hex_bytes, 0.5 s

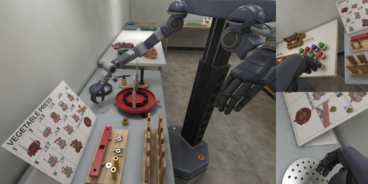R -254 610 808, 0 100 0, -76 0 -66, 26, tips 15 26 125, 23 68 125, 6 68 125, -10 40 66, -21 39 60. L 269 240 333, 0 100 0, 89 0 45, 96, tips 15 12 123, 21 -106 124, 4 -106 125, -13 -107 122, -28 -104 102. Base. Camera 666, 1 55 83, 100 -1 0

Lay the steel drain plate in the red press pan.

7FB7FF8B9800800800B9C800800800800800800800800800800800800800800800800800800800800800000800800800800800800800800800800800800800800800800800800
